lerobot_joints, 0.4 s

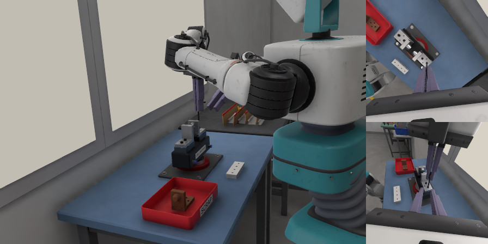R joints 67 44 -56 82 -63 74 -59, 531 -99 1050, 0 82 -58, 100 -1 0, 24. L joints 103 -3 -91 52 -79 96 134, 537 -28 1061, 0 0 -100, 98 -19 0, 4. Torso joints 392. Base. Camera -344 812 1355, 73 -63 -27, -66 -75 -6
{"right_j1.pos": 66.9, "right_j2.pos": 44.0, "right_j3.pos": -56.5, "right_j4.pos": 82.4, "right_j5.pos": -62.7, "right_j6.pos": 74.1, "right_j7.pos": -59.2, "right_grip.pos": 18, "left_j1.pos": 102.6, "left_j2.pos": -2.9, "left_j3.pos": -91.4, "left_j4.pos": 51.9, "left_j5.pos": -79.0, "left_j6.pos": 96.3, "left_j7.pos": 134.3, "left_grip.pos": 3, "t1.pos": 392.0, "forward.pos": 0.0, "left.pos": 0.0, "turn_left.pos": 0.0}

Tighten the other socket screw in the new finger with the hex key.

{"right_j1.pos": 66.9, "right_j2.pos": 44.0, "right_j3.pos": -56.5, "right_j4.pos": 82.4, "right_j5.pos": -62.8, "right_j6.pos": 74.1, "right_j7.pos": -59.2, "right_grip.pos": 18, "left_j1.pos": 102.1, "left_j2.pos": -2.6, "left_j3.pos": -91.0, "left_j4.pos": 52.7, "left_j5.pos": -79.6, "left_j6.pos": 96.2, "left_j7.pos": 122.2, "left_grip.pos": 0, "t1.pos": 392.0, "forward.pos": -0.1, "left.pos": 0.0, "turn_left.pos": 0.0}
